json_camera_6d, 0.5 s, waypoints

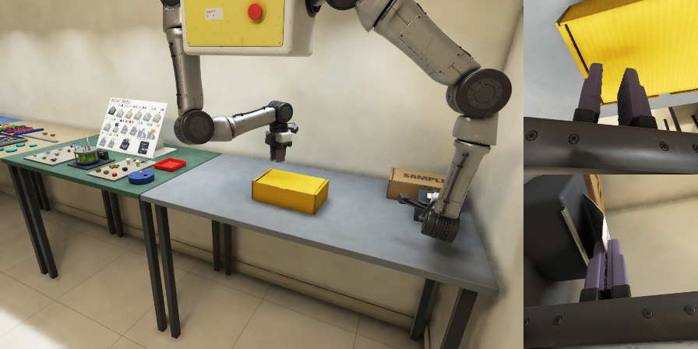R 539 76 908, 48 -31 82, 2 -93 -36, 0. L 61 -65 1138, -2 93 37, 61 30 -73, 20. Base. Camera 503, 2 -93 -37
{"right": {"position": [0.539, 0.076, 0.908], "rotation": [-0.876, -0.189, 0.444, 0.016, -0.931, -0.364], "gripper": 0.000}, "left": {"position": [0.061, -0.065, 1.138], "rotation": [0.791, -0.213, 0.573, 0.611, 0.303, -0.731], "gripper": 0.020}, "base": [0.000, 0.000, 0.000]}

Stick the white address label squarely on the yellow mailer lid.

{"right": {"position": [0.461, 0.025, 0.917], "rotation": [-0.879, -0.184, 0.439, 0.034, -0.944, -0.329], "gripper": 0.000}, "left": {"position": [0.061, -0.065, 1.138], "rotation": [0.791, -0.213, 0.573, 0.611, 0.303, -0.731], "gripper": 0.020}, "base": [0.000, 0.000, 0.000]}
